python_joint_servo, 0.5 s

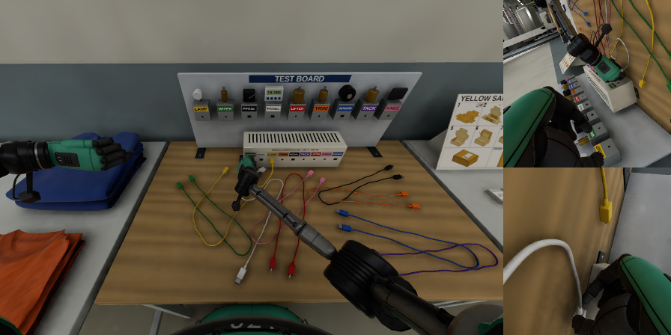R joints 34 0 -47 66 -29 -52 -5, 611 -22 15, 53 -60 -60, 70 71 -8, 6, tips 15 31 124, 16 62 125, 6 43 74, -10 40 66, -21 39 60. L joints -19 77 15 98 147 -54 -162, 490 361 234, 88 -29 -37, 34 94 7, 15, tips 15 -26 124, 15 -68 125, 7 -44 74, -10 -40 66, -21 -39 59. Torso joints 312. Base. Head 0 43. Camera 109 0 569, 69 0 -73, 0 -100 0
right.servo_j([0.588, -0.007, -0.822, 1.152, -0.498, -0.913, -0.086])
right.gripper.move(0.006)
right.move_thumb(0.015, 0.031, 0.124)
right.move_index(0.016, 0.062, 0.125)
right.move_middle(0.006, 0.043, 0.074)
right.move_ring(-0.010, 0.040, 0.066)
right.move_little(-0.021, 0.039, 0.060)
left.servo_j([-0.333, 1.350, 0.262, 1.704, 2.569, -0.938, -2.836])
left.gripper.move(0.015)
left.move_thumb(0.015, -0.026, 0.124)
left.move_index(0.015, -0.068, 0.125)
left.move_middle(0.007, -0.044, 0.074)
left.move_ring(-0.010, -0.040, 0.066)
left.move_little(-0.021, -0.039, 0.059)
torso.move(0.312)
base.move(0.000, 0.000, 0.000)
head.move(0.000, 0.752)

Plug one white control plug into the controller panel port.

right.servo_j([0.589, -0.008, -0.823, 1.142, -0.499, -0.905, -0.082])
right.gripper.move(0.002)
right.move_thumb(0.015, 0.035, 0.124)
right.move_index(0.016, 0.060, 0.125)
right.move_little(-0.021, 0.040, 0.059)
left.servo_j([-0.332, 1.350, 0.261, 1.703, 2.570, -0.938, -2.836])
left.move_middle(0.006, -0.044, 0.074)
